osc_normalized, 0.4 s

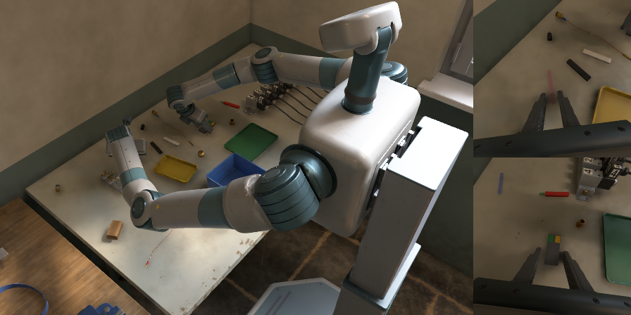R 726 -237 816, 0 -50 -86, -100 -1 0, 51. L 813 59 816, 34 -38 -86, -74 -67 0, 27. Base. Camera -195 754 1972, 43 -57 -70, -79 -61 0

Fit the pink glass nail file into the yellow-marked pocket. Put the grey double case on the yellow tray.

[0.006, 0.001, 0.041, 0.009, 0.005, 0.016, 1.00, 0.006, -0.005, 0.046, 0.011, 0.002, -0.002, 1.00, 0.000, 0.000, 0.000]
